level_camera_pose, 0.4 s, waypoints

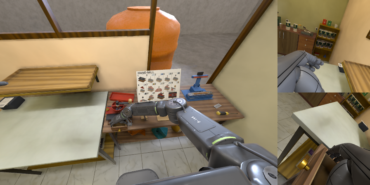R -151 686 316, 0 100 2, -99 0 -12, 81, tips 13 -22 98, 17 97 100, 3 95 104, -11 95 100, -24 88 86. L -467 188 198, -36 56 74, 90 0 44, 81, tips 13 10 103, 18 -89 104, 3 -89 105, -11 -90 102, -24 -88 86. Base. Head -9 46. Camera 739, 0 72 70, 100 0 0
R462671329500600502401500488081t500500500i500500500m500500500r500500500l500500500 L383547299464556574590500544081t500500500i500500500m500500500r500500500l500500500 B500500500 E500500

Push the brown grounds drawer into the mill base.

R462663329t497494496i500507495m500509493r500510494l500510492 L383547299463556575590500544081 E504500
